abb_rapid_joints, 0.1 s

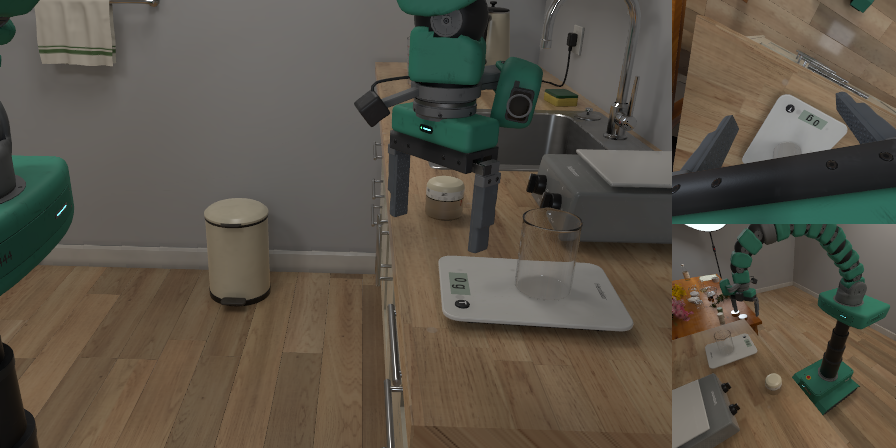R joints 22 16 -7 14 10 25 -53, 659 -140 141, 0 0 -100, -63 77 0, 110. Torso joints 401. Camera 572 -812 417, -3 92 -39, 100 4 1
MoveAbsJ [22.4,16.4,-7.5,14.0,10.3,24.7,-53.1], vmax, fine, tool0;
g_MoveTo 110.0;
Set_torso [400.5];

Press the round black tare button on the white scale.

MoveAbsJ [22.9,15.8,-7.1,14.1,9.9,25.3,-54.1], vmax, fine, tool0;
